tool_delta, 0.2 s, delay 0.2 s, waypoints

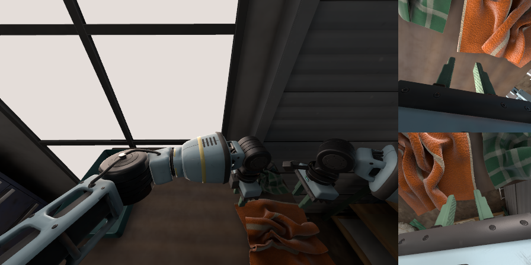R 351 468 223, -2 100 -7, 12 7 99, 35. L 141 468 229, 0 100 -7, 12 -7 -99, 36. Base. Head 0 38. Camera 551, 0 62 79, 100 0 0

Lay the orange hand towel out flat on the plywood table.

R502499499499500499500 L499500500500501500500 B505486499 E500500
